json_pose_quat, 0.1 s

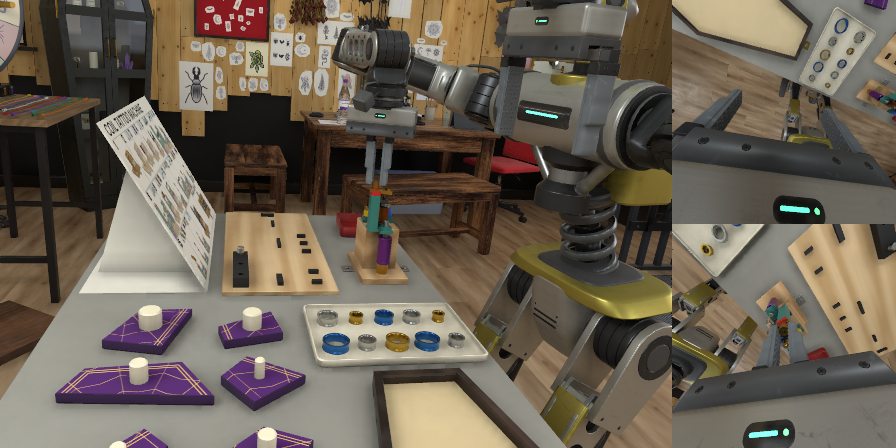R 332 -121 184, 0 0 -100, 83 -56 -1, 13. L 328 252 319, 0 0 -100, 0 -100 0, 110. Base. Camera 728 706 383, -35 -89 -30, -94 35 7
{"right": {"position": [0.332, -0.121, 0.184], "rotation": [0.002, -0.883, -0.469, 0.001], "gripper": 0.013}, "left": {"position": [0.328, 0.252, 0.319], "rotation": [0.000, -1.000, 0.000, 0.000], "gripper": 0.110}, "base": [0.000, 0.000, 0.000]}

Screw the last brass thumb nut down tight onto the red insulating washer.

{"right": {"rotation": [0.003, -0.958, -0.288, 0.001], "gripper": 0.000}}
